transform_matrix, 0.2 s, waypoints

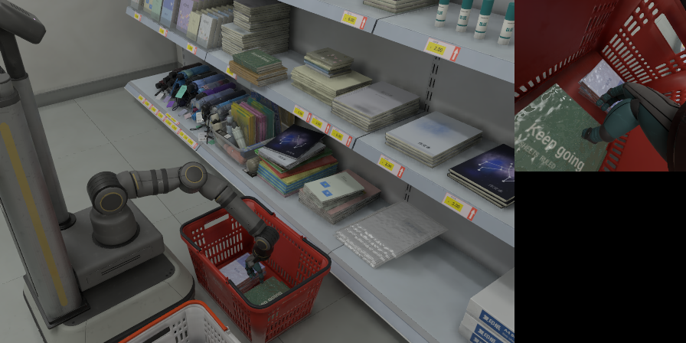R 436 -247 130, 0 -31 -95, 0 95 -31, 46, tips 13 10 105, 18 69 105, 3 69 105. Base. Camera -277 -1179 1378, 51 66 -56, 79 -61 0
matrix: -1.000 0.002 0.003 0.436 0.001 0.951 -0.310 -0.247 -0.003 -0.310 -0.951 0.130; gripper: 0.046; thumb: 0.013 0.010 0.105; index: 0.018 0.069 0.105; middle: 0.003 0.069 0.105
base: 0.000 0.000 0.000

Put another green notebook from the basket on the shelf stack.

matrix: -1.000 0.005 0.002 0.434 0.005 0.951 -0.309 -0.248 -0.004 -0.309 -0.951 0.100; gripper: 0.047; thumb: 0.013 0.009 0.105; index: 0.018 0.069 0.106
